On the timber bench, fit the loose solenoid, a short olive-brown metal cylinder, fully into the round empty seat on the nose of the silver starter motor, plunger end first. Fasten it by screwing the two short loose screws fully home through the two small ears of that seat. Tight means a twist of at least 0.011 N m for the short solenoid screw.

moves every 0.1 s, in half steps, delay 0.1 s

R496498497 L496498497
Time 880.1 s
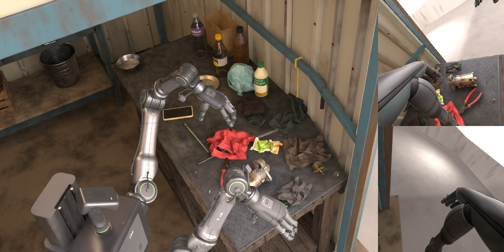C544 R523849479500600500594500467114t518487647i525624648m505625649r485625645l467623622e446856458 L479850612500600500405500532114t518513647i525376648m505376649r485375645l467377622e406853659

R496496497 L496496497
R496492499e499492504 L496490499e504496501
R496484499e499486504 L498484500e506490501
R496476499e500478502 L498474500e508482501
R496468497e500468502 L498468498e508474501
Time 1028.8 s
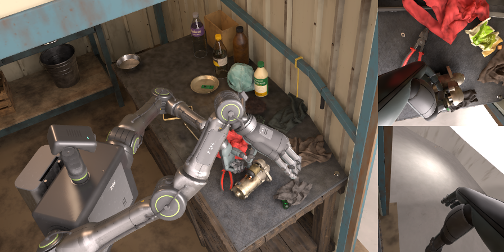C544 R523770479500600500594500467114t518487647i525624648m505625649r485625645l467623622e446776458 L513910595584530455527405487000t522455628i523436631m508446575r488449567l474450561e413864668

L500496500
L502496500
hold
L502496502
hold
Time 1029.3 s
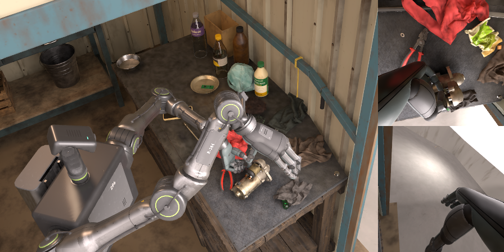C544 R523769479500600500594500467114t518487647i525624648m505625649r485625645l467623622e446776458 L513910595584530455527405487000t521455628i523436631m508446575r488449567l474450561e413863668

L502496500
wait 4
L498498498
hold
L496498497
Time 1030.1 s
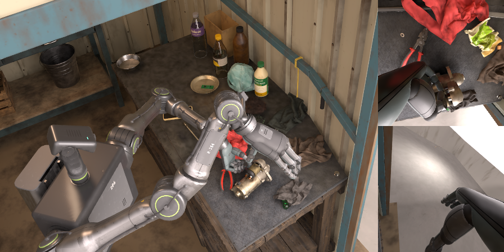C544 R523769479500600500594500467114t518487647i525624648m505625649r485625645l467623622e446776458 L513910595584530455527405487000t521455628i523436631m508446575r488449567l474450561e413864668

L495498495
hold
hold
hold
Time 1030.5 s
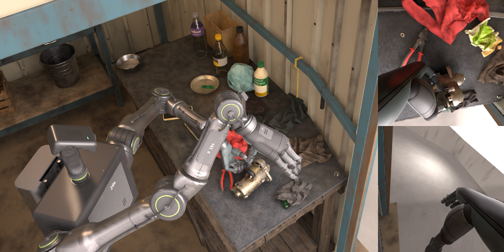C544 R523770479500600500594500467114t518487647i525624648m505625649r485625645l467623622e446776458 L513910595584530455527405487000t522455628i523436630m508446575r488449567l474450561e413864668

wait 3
Lt501496498i501505497
L496496497t499500500i500501500
Lt500501500i500499500
Lt500501500
Lt500501500i500499500
Lt500502500i500499500
Lt500505500i499494500m500500501r500500501
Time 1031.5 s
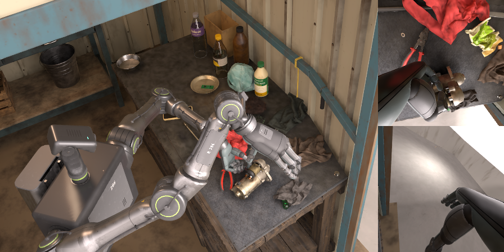C544 R523770479500600500594500467114t518487647i525624648m505625649r485625645l467623622e446776458 L513910594584530455527405487000t522457628i523434631m508446575r488449567l474450561e413864668

Lt499506500i498491499m500501506r500503504l500500503
Lt499503500m500502509r500502507l501502506
Lt499500500i499497500m500502509r500501505l501502504
Li500501500m499500506r500500503l501502506
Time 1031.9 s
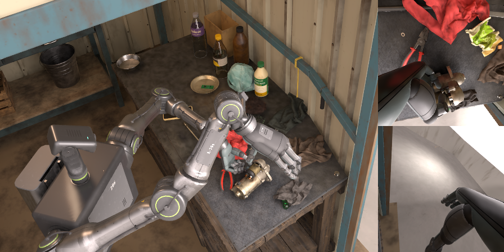C544 R523770479500600500594500467114t518487647i525624648m505625649r485625645l467623622e446776458 L513910594584530455527405487007t521462628i521426630m508448584r488451573l474452566e413864668

Lm500501504r500500502
Lm500500503r500500502l501502503
Lm500500502r500500502l500500502
L492496501r500500502
L483492504r500500502l500500501
